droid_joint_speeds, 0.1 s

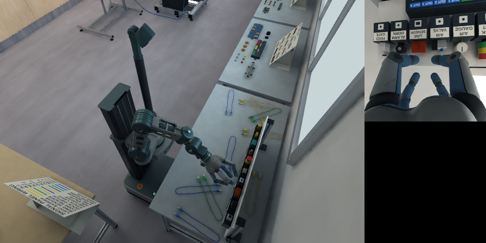R joints 81 -101 6 120 24 -4 -29, 618 -118 295, 88 -12 -47, 42 66 62, 48, tips 0 -33 157, 33 0 157, 0 34 157, -34 0 158. Torso joints 580. Base. Camera 589 -611 1385, -27 53 -81, 90 44 -1

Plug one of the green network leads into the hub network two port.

[-0.31, -0.15, 0.02, -0.25, 0.69, 0.80, 0.45, 0.74, 0.000, 0.048, -0.002, -0.037, 0.000, -0.001, 0.000, -0.046, 0.006, 0.059, 0.000, -0.001, 0.000, 0.000, 0.000, 0.00]
